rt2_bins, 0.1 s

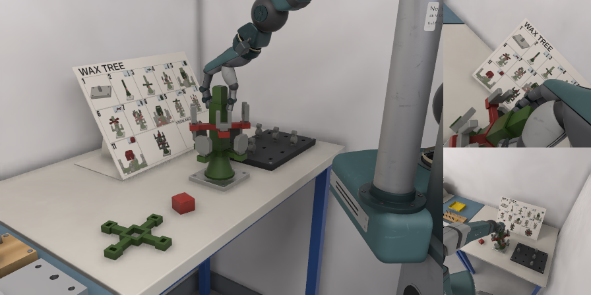R 368 398 991, 2 1 -100, 63 78 2, 40, tips 15 19 125, 21 74 126, 4 74 126. Base. Camera -572 439 1220, 94 -5 -34, -5 -100 1

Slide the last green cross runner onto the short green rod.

0 128 128 128 128 128 128 134 128 128 128 128 128 128 128 128 128 128 128 128
